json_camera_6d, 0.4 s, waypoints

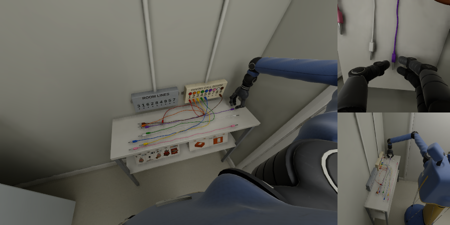R 558 -60 1042, 0 67 74, -28 -71 64, 18, tips 0 -21 176, 15 20 178, -15 19 178. Base. Head -22 48. Camera 792, -1 -67 -75
{"arm": {"position": [0.558, -0.060, 1.042], "rotation": [-0.959, 0.213, -0.187, -0.283, -0.711, 0.644], "gripper": 0.018, "thumb": [0.000, -0.021, 0.176], "index": [0.015, 0.020, 0.178], "middle": [-0.015, 0.019, 0.178]}, "base": [0.000, 0.000, 0.000], "head": [-0.384, 0.837]}

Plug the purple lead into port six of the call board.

{"arm": {"position": [0.549, -0.039, 1.061], "rotation": [-0.964, 0.200, -0.176, -0.267, -0.714, 0.647], "gripper": 0.017, "thumb": [0.000, -0.020, 0.177], "index": [0.015, 0.020, 0.178], "middle": [-0.015, 0.020, 0.178]}, "base": [0.000, 0.000, 0.000], "head": [-0.384, 0.837]}
